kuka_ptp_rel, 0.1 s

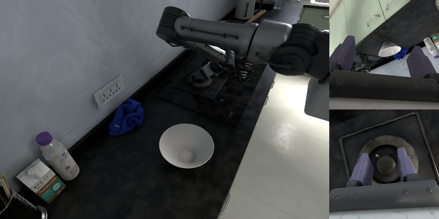R joints -13 93 -124 125 -26 -87 43, -209 -586 70, -12 -74 -66, -99 15 0, 46. L joints 72 22 -62 110 88 -88 121, 450 -16 266, -6 -45 -89, 63 -71 32, 94. Torso joints 328. Base. Camera 605 -261 630, -59 -42 -69, -53 84 -5

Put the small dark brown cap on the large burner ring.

R: PTP_REL {A1 -1.56, A2 2.59, A3 -1.12, A4 1.23, A5 -4.42, A6 2.36, A7 2.23}
